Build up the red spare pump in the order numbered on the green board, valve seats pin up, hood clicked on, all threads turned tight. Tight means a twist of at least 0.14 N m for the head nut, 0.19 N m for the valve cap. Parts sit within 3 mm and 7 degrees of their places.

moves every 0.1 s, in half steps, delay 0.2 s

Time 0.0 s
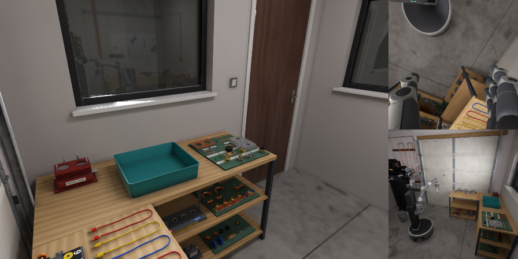C522 R651627290500600500445500417152t500408676i530590678m500590678r470590678e744589305

hold
Ri500503499r500503499
Ri500513494r500513494
Ri500520490r500520490
Ri500528483r500528483
Ri500522485r500522485
Ri500512491r500512491
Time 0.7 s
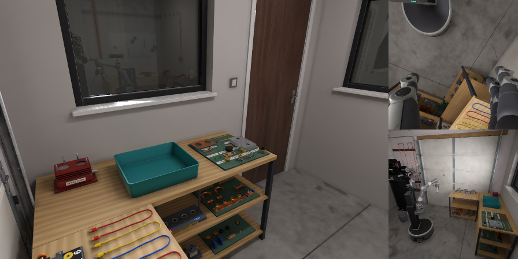C522 R651627290500600500445500417152t500408676i530606671m500590678r470606671e744589305

Ri500506495r500506495
Ri500503497r500503497
hold
R500498500i500502498r500502498
R500492500i500504496r500504496e500492500
R500486500e500484500
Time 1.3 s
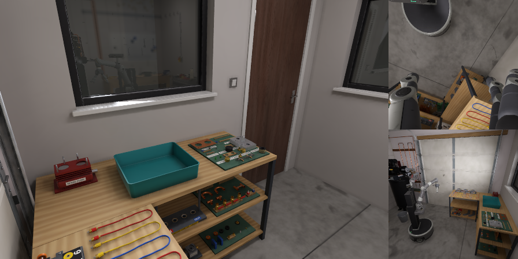C522 R651627290500600500445500417152t500407676i530622660m500590678r470622660e744589305

R500478500e500478500
R500472500e500472500
R501466501e500464500
R501458501e500460500
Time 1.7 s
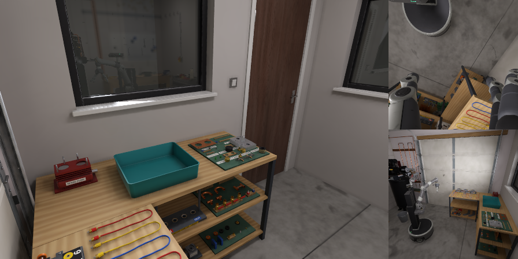C522 R651624290500600500445500417152t500407676i530622660m500590678r470622660e743586305

R500452500e497460500
R500448500e496462498
R500456500e497462500
R501462499e500460500
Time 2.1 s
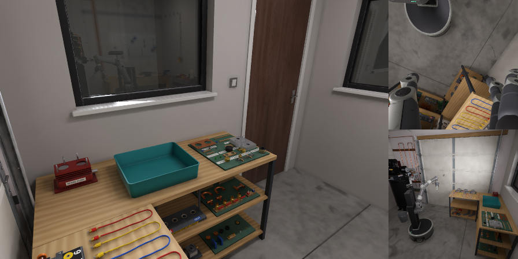C522 R651615290500600500444500417152t500407676i530622660m500590678r470622660e743578305

R500460500e500460500
R500462500e500460500
R500462500e500460500
R500458500e500460500
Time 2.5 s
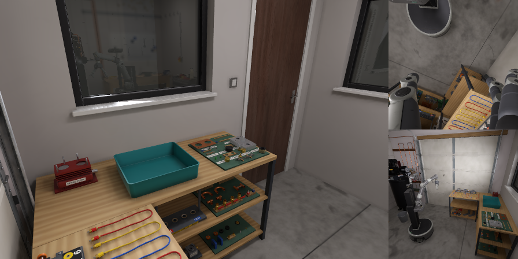C522 R651605290500600500445500417152t500407676i530622660m500590678r470622660e743569305

R500456500e500460500
R500460500e500458500
R500460500e500458500
R501460501e503458500
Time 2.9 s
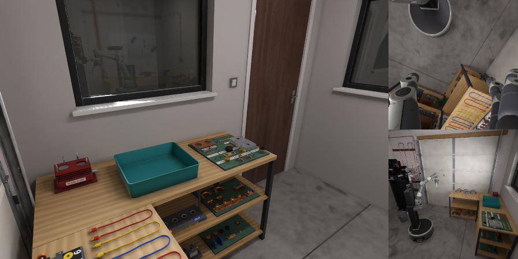C522 R651596290500600500445500417152t500407676i530622660m500590678r470622660e743560305

R501458501e500460500
R500460500e500460500
R500462500e500460500
R500462500e500460500
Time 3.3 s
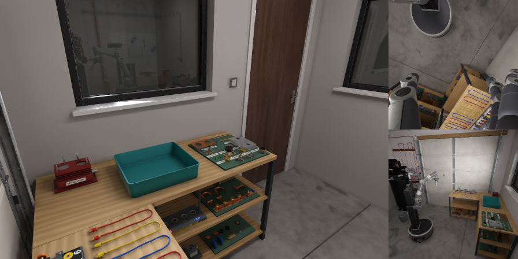C522 R651586290500600500445500417152t500407676i530622660m500590678r470622660e743551305

R500458500e500460500
R500460500e500458500
R500458500e500458500
R500456500e500458500
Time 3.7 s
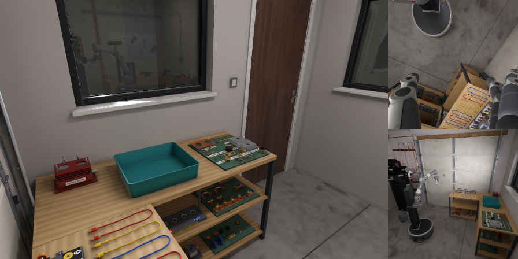C522 R651578290500600500445500417152t500407676i530622660m500590678r470622660e743542305

R500456500e500458500
R501458501e500458500
R503462500e503458500
R501462499e503460500
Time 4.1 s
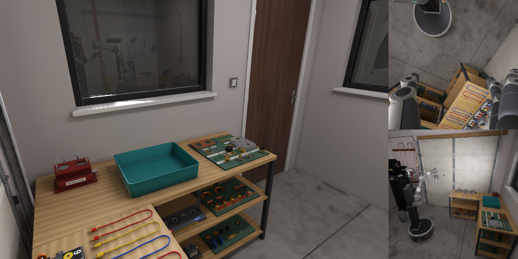C522 R651568290500600500445500417152t500407676i530622660m500590678r470622660e743532305

R500460500e500460500
R499460501e499460501
R500458500e500460500
R500460500e500460500
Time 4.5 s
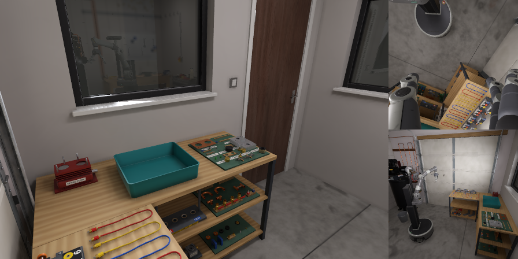C522 R651559290500600500445500417152t500407676i530622660m500590678r470622660e743523305

R500460500e500460500
R501458501e500460500
R501460501e500460500
R500462500e501460499
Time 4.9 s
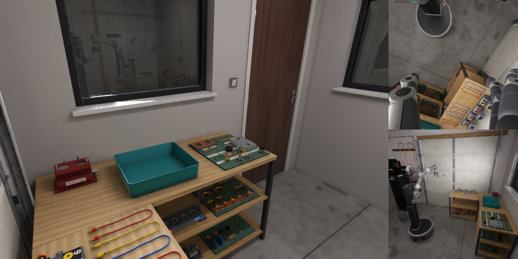C522 R651550290500600500445500417152t500407676i530622660m500590678r470622660e743514305

R500468500e503458500
R500474500e504460502
R500480500e504472502
R500488500e501486501
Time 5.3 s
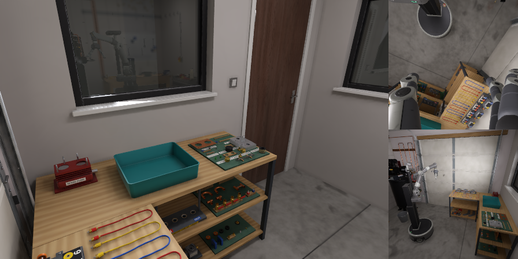C522 R651542290500600500444500417152t500407676i530622660m500590678r470622660e743505305

hold
hold
R501498501
hold
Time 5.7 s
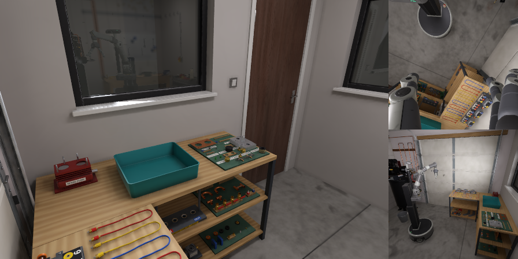C522 R651539290500600500445500417152t500407676i530622660m500590678r470622660e744501305

hold
hold
B504500499
B510500498
B518500497
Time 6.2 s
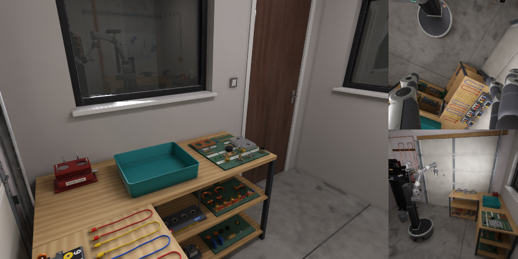C522 R651539290500600500445500417152t500407676i530622660m500590678r470622660e744501305

B525500496
B532500495
B538500493
B544500492
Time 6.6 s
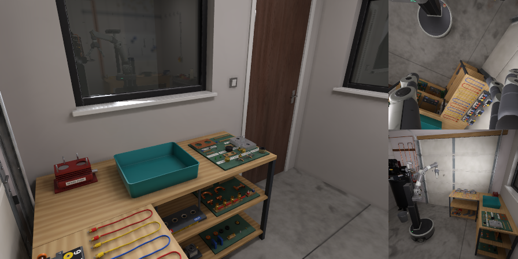C522 R645539295500600500444500417152t500407676i530622660m500590678r470622660e738501310

B549500492
B554499491
B558499490
B562499491
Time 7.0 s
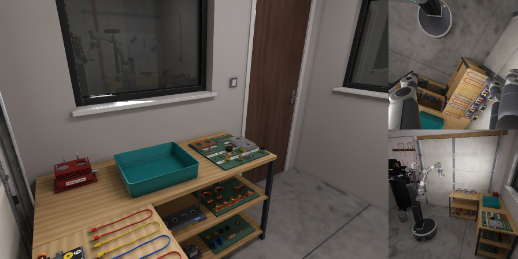C522 R627539311500600500442500419152t500407676i530622660m500590678r470622660e717501326

B565499491
B567499489
B569499489
B570499489
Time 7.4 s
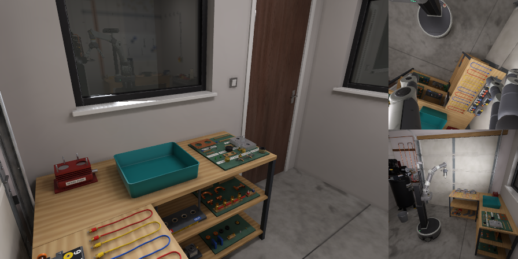C522 R607539330500600500439500420152t500407676i530622660m500590678r470622660e700501340

B570499490
B569499490
B567499490
B565500490
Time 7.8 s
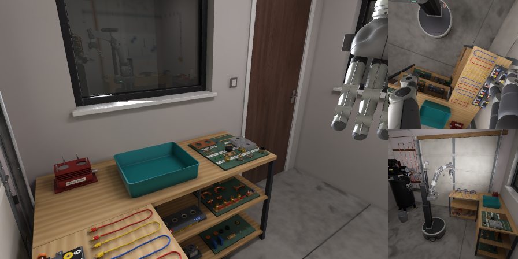C522 R583539355500600500437500423152t500407676i530622660m500590678r470622660e676501361

B562500491
B559499489
B554499489
B549500493
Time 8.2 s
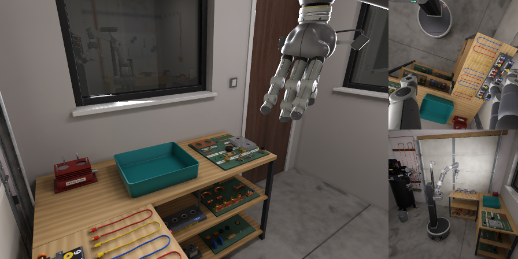C522 R561539378500600500434500424152t500407676i530622660m500590678r470622660e655501382

B543500495
B537500493
B531500494
B524500496
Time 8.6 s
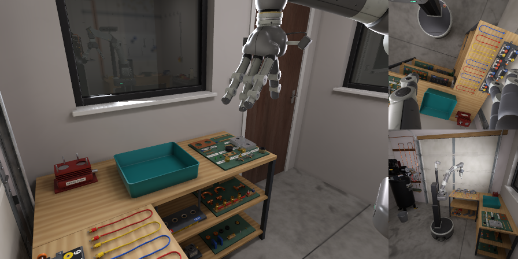C522 R544539397500600500432500426152t500407676i530622660m500590678r470622660e638501398

B517500497
B510500498
B505500499
B505500502
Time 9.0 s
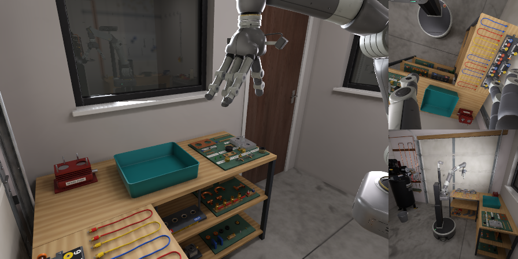C522 R536539407500600500431500427152t500407676i530622660m500590678r470622660e630501406

B512500507
B521500512
B529500516
B536501520
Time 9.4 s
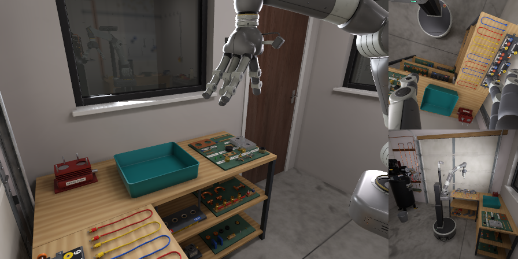C522 R535539407500600500432500427152t500407676i530622660m500590678r470622660e628501408

B543501524
R499500499 B549501526
B555501528
B559502531
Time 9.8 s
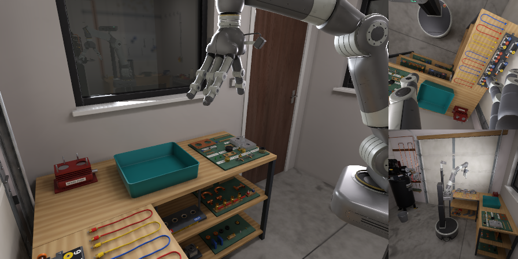C522 R519539410500600500437500422152t500407676i530622660m500590678r470622660e610501418

B563502534
B565502534
B567502535
R500500500 B569502536
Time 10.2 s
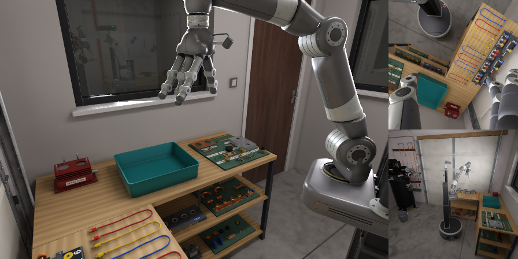C522 R500539411500600500444500417152t500407676i530622660m500590678r470622660e593501426

B569502536
B568503536
B566503535
B563502532
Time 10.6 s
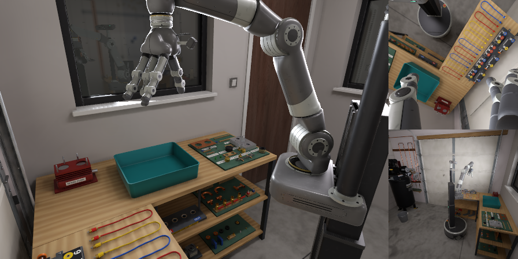C522 R475539411500600500454500411152t500407676i530622660m500590678r470622660e566501436

B559502529
B555502529
B550502526
B543501521
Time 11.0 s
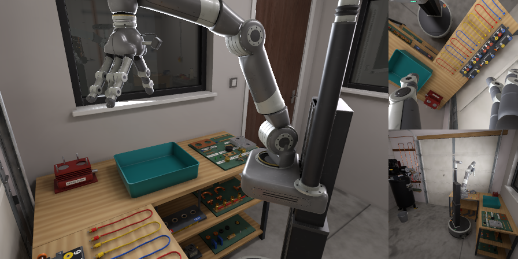C522 R452539408500600500463500407152t500407676i530622660m500590678r470622660e540501442

B536501517
R503498503 B530501516
B522501512
B514501506
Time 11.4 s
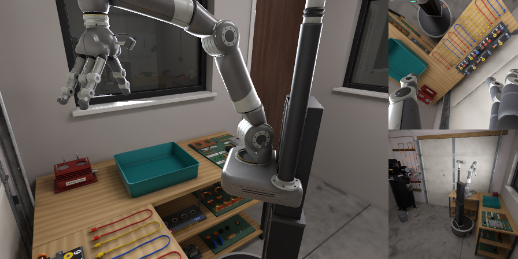C522 R436539404500600500470500405152t500407676i530622660m500590678r470622660e521501445

B507500503
hold
hold
hold
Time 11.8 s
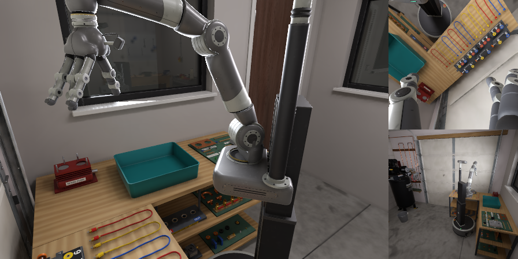C522 R431539403500600500473500404152t500407676i530622660m500590678r470622660e514501446

hold
hold
R478518520502500506500t500505500i500503497m500495500r500503497 B500500500
R454538541502500511500
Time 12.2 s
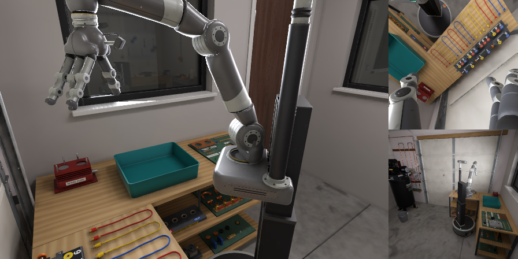C522 R431539403500600500473500404152t500407676i530622660m500590678r470622660e514501446

R440550553502500514500t500504500m500496500
R434554558505500517500t500504500m500496500
R433556557505500517500t500504500m500496500
R433556557505498517500m500496500
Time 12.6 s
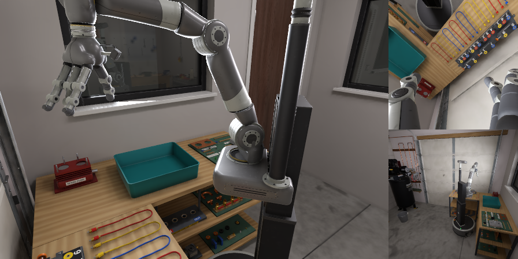C522 R422546410493600502473500404149t500412676i530621660m500585678r470621660e515501448

R431556561506498519500t500503499m500496499
R431556561504500520500t500503499m500496499
R431556558503500519500t500503500m500496500
R431556558506500519500t500503500m500495500
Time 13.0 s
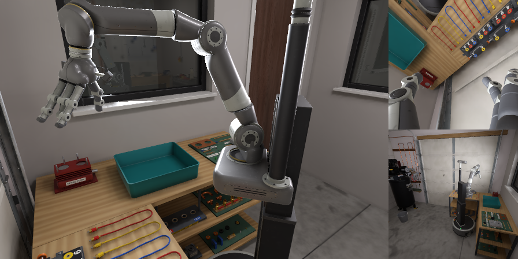C522 R407559423481598506473501404140t500417676i530621660m500580678r470621660e513501452

R431556558506500519500t500503500m500495500
R433556560504498520500t500504500m500495500
R433556560504498520500t500503500m500495500
R433558560503500519500t500503500m500495500
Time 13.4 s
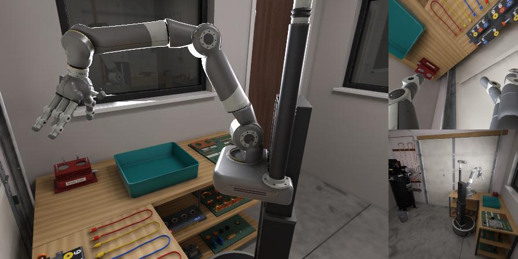C522 R391572436468594510473501404130t500420676i530621660m500574678r470621660e508503455

R431558558503500519500t500503500m500495500
R430556560506500519500t500504500m500495500
R431556558506498519500t500504500m500495500
R431558558506498519500t500504499m500495500
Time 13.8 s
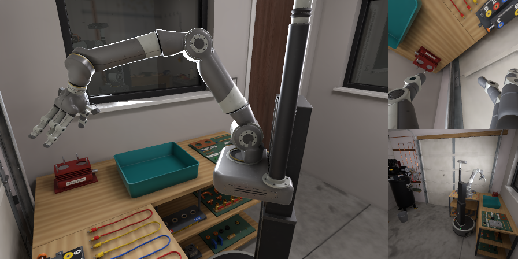C522 R375585449456589512473500404120t500424676i530621660m500568678r470621660e502507458

R431558561504500520500t500504499m500495500
R431556561504500520500t500504500m500494500
R431556558506498519500t500504500m500495500
R431556558506498519500t500505500m500495500
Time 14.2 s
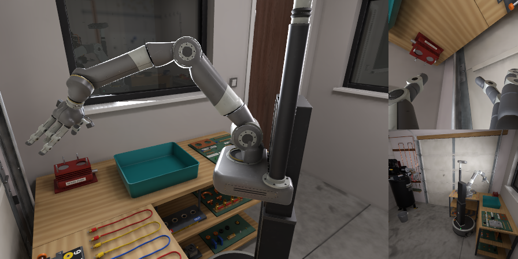C522 R360597463445582515473500404110t500429676i530621660m500562678r470621660e492514462

R430558560504500520500t500505500m500495500
R431558561504500520500t500505500m500495500
R431558558506498519500t500505500m500495500
R430556560506498519500t500505500m500495500
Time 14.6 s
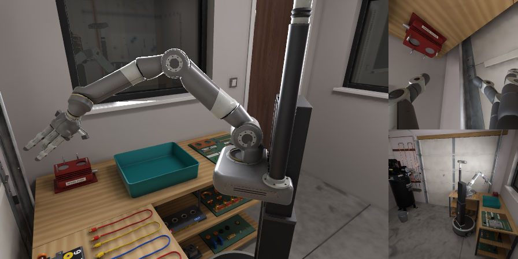C522 R344610476435574518474500404099t500434676i530621660m500556678r470621660e482524465

R430556560506500519500t500505500m500495500
R430558560504500520500t500505500m500495500
R431558558504500520500t500505500m500495499
R431558558506500519500t500504500m500495496
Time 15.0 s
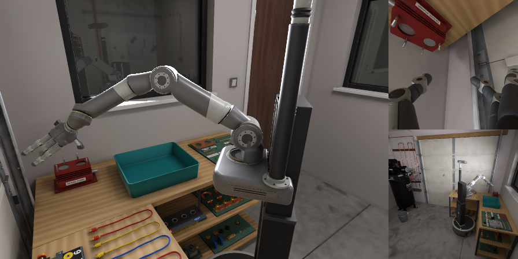C522 R328623489426564520474500403088t500439676i530621660m500551678r470621660e470540468

R435552553506498519500t500504500m500494492
R440548547505498517500t500505500m500495492
R452536537503500513500t500505500m500495492
R463528528504502507500t500505500m500495492
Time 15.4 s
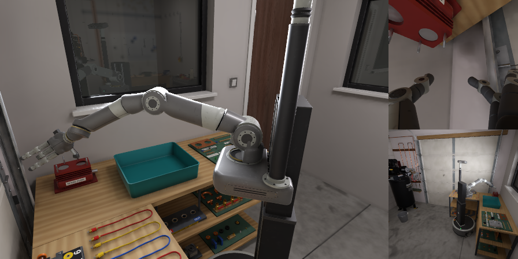C522 R313635501418554522474500403076t500443676i530621660m500543674r470621660e461563472

R472522514t500505500m500495492
R483514505504510499500t500505498m500496494
R489512502t500505497m500496497
Rt500505494m500496499
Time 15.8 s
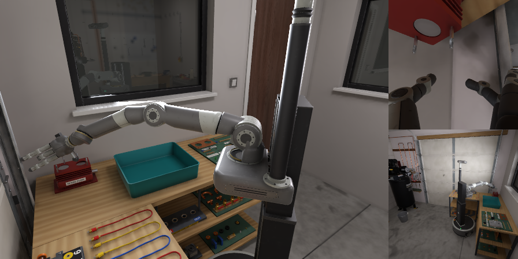C522 R307639507413546517480498402064t500449676i530621660m500536663r470630652e460577480

Rt500505493m500495500
Rt500505493m500495500
Rt500506490m500495500
Rt500505491m500495500
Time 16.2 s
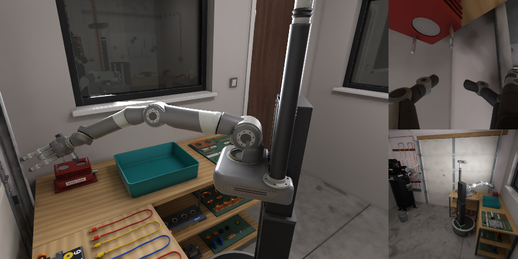C522 R307639507412545517480498402052t500456670i530621660m500531660r470630652e460577479

Rt500504493m500495500
Rt500503496m500495500
Rt500503499m500495500
Rt500503500m500495500
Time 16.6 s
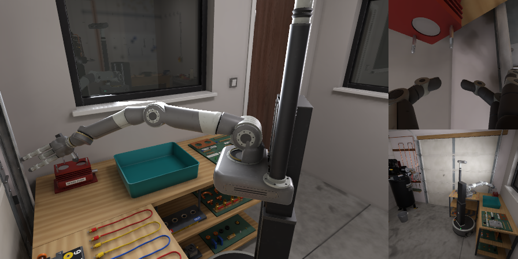C522 R307639507412545517480498402039t500463659i530621660m500525660r470630652e460577479

Rt500503500m500495500
Rt500503500m500495500
Rt500507500m500495500
Rt500507500m500495500
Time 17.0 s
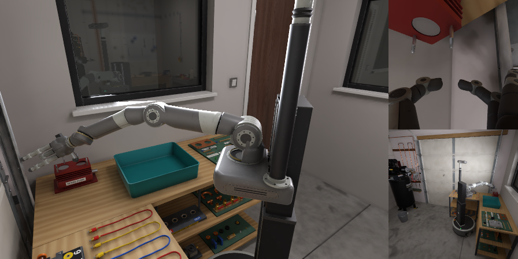C522 R307639507412545517480498402030t500466658i530621660m500519660r470630652e460577479

Rt500507500m500495500
Rt500506500m500495500
Rt500505500m500495500
Rt500506500m500495500
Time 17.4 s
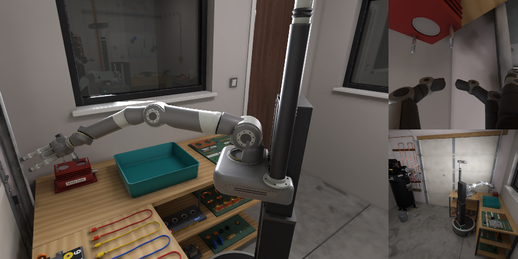C522 R307639507412545517480498402017t500473658i530621660m500513660r470630652e460577479

Rt500506500m500496500
Rt500506500
Rt500506499 B501500500
Rt500506499 B509500500
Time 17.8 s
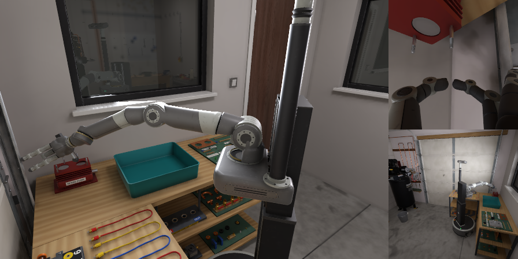C522 R307639507412545517480498402006t500479659i530621660m500508660r470630652e460577479

Rt500506499 B522500500
Rt500505500 B530500499
Rt500505500 B527500500
R493516495500506497500t500501500i500505496m500503500r500489512 B499500500
